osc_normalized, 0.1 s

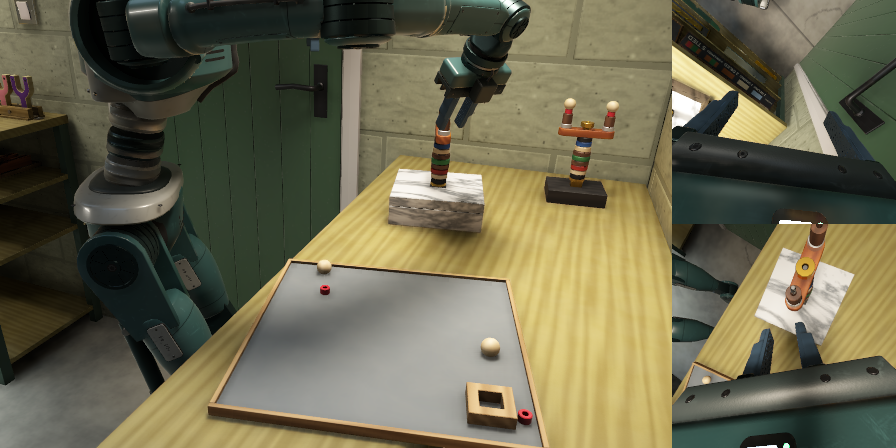R 542 -101 217, -14 48 -86, 96 29 0, 29. L 330 350 305, 0 0 -100, 0 100 0, 110. Base. Camera 220 -1041 436, 11 91 -40, 99 -12 1

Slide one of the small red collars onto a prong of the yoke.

[-0.093, -0.096, -0.052, 0.002, -0.005, -0.001, 0.52, 0.000, 0.000, 0.000, 0.000, 0.000, 0.000, -1.00, 0.000, 0.000, 0.000]
